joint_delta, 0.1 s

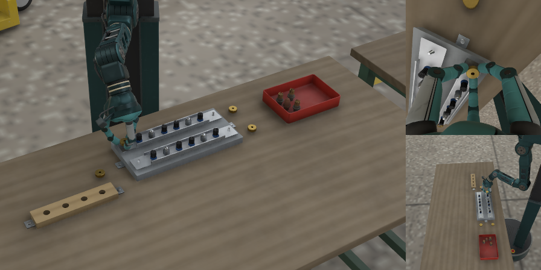R joints 6 -18 119 21 -67 147, 333 7 45, 0 0 -100, -91 -41 0, 22, tips 0 -20 152, 16 9 152, -17 10 153. Torso joints 813. Base. Camera 1784 60 1229, -77 9 -63, 8 100 4

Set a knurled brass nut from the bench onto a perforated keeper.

R560539471640345221503t500498499i502501499m498501499 B500500500
